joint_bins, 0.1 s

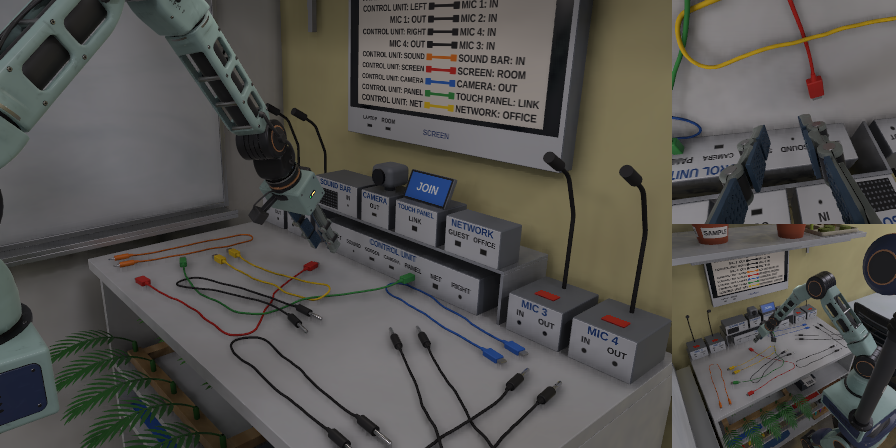R joints -17 42 -1 100 -13 2 14, 674 186 903, 57 15 -81, -26 97 -1, 36. Torso joints 368. Base. Camera -4 -707 1309, 59 74 -32, 78 -62 0

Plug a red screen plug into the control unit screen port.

123 128 127 128 128 127 128 67 128 128 128 128
